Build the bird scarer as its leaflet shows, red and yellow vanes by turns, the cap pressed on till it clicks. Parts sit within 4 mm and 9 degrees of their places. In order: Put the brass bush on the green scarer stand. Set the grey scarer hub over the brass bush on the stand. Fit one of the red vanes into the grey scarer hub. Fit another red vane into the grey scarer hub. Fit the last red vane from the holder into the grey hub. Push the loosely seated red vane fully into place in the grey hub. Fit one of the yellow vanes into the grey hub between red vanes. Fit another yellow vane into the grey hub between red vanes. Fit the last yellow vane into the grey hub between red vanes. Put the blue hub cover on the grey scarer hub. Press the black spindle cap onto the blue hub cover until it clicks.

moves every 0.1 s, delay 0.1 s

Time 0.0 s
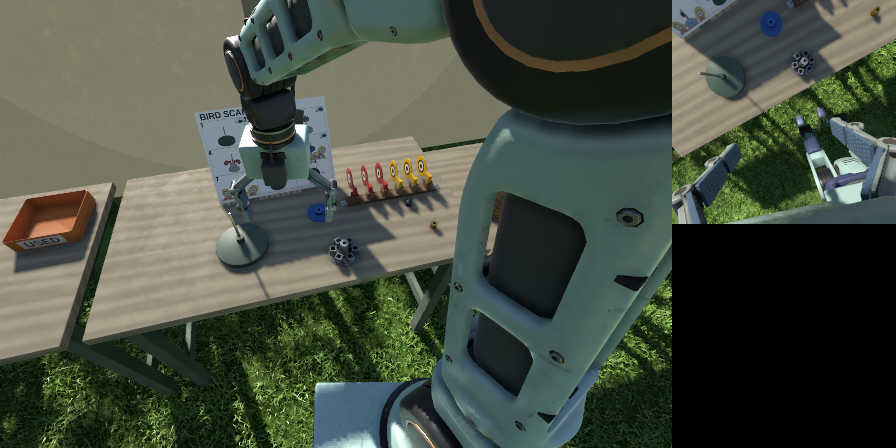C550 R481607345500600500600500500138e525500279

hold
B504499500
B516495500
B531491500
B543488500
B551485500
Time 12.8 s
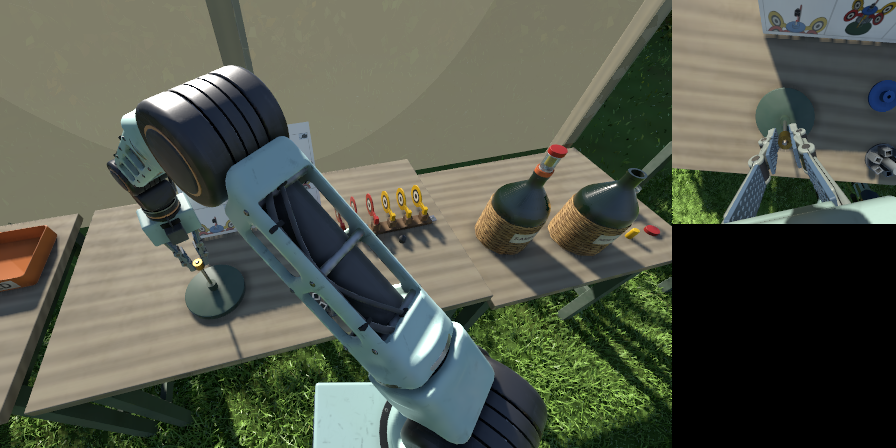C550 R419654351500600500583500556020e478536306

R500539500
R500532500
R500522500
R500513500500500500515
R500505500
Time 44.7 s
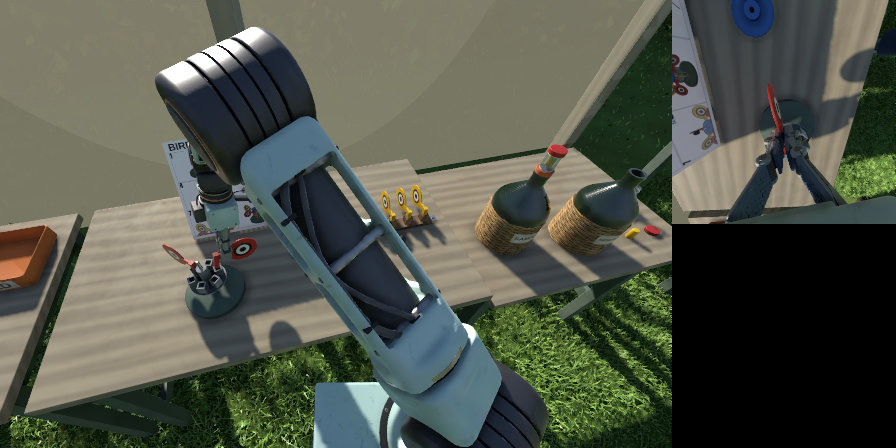C550 R435653358484598491551500414005e484530306

hold
hold
R500505500
R500510500
R500511500
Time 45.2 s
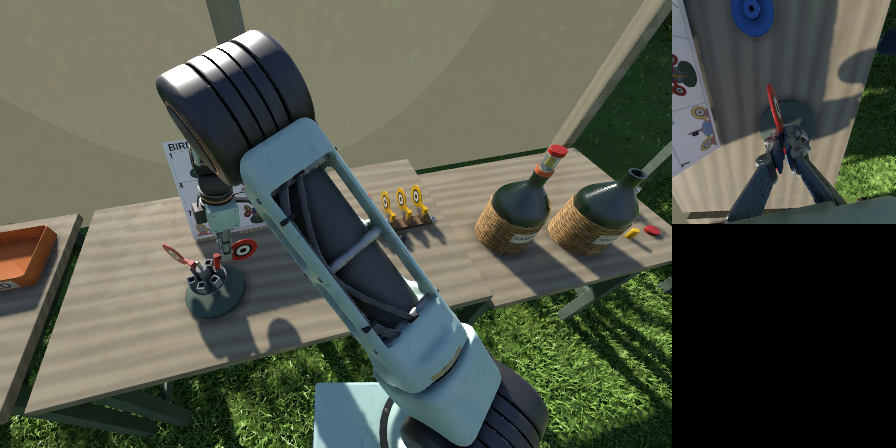C550 R435654358484598491551500414005e484530306

R500508500500500500512
R500504501
hold
hold
hold
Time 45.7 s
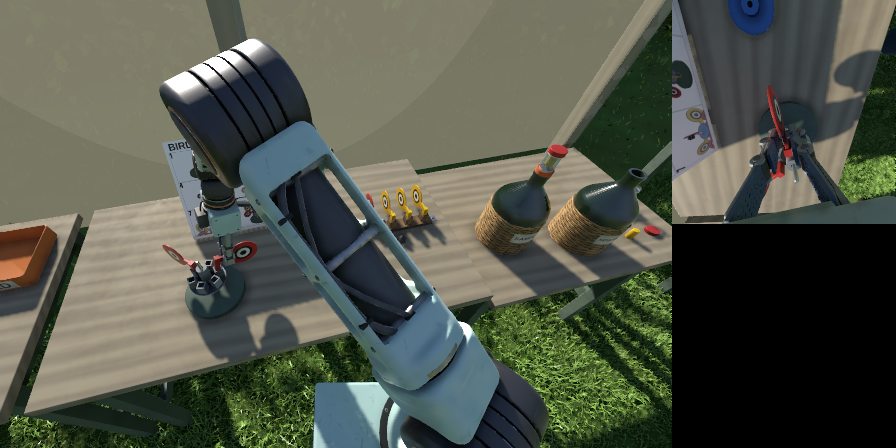C550 R435657358484598491551500414018e483532308

hold
hold
R500489500
R501476500500499500500
R507464503500497500500
R516462508501495500500
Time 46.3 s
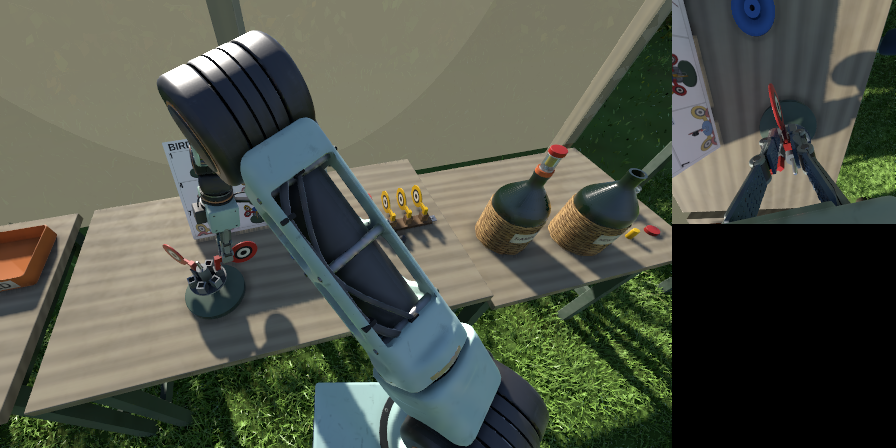C550 R435652358484598491551500414018e485530306

R530478516502489500500
R543498522503484499508
R549509526504483499500
R548511525504483499500
R549511524503482499500
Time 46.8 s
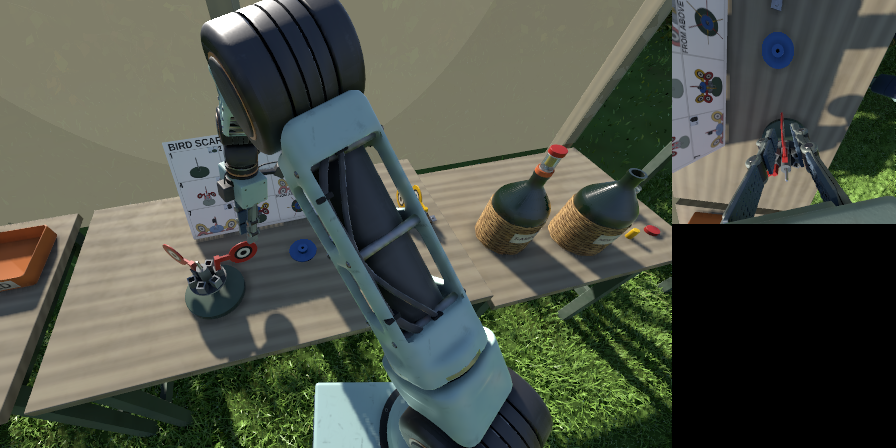C550 R453644367486599492568504427026e495523308

R548511525503482499500
R548511526504482498500
R549511526504482498500
R548511525503482499500
R548511525503482499500
